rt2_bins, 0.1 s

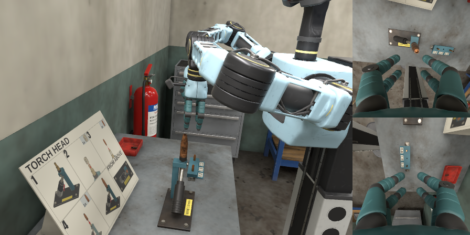R 363 -201 300, 0 1 -100, 100 -9 0, 24, tips 19 -20 131, 19 20 131, -19 19 131, -19 -19 131. L 375 45 301, 2 -4 -100, 0 -100 4, 44, tips 18 30 131, 19 -30 131, -19 -29 131, -19 29 131. Base. Camera 435 858 602, -1 -94 -34, -100 -1 7

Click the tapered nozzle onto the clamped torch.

0 128 128 128 128 128 128 201 128 128 128 128 128 128 128 128 128 128 128 128 129 140 130 128 128 128 157 128 128 128 128 128 128 128 128 128 128 128 128 128 128 128
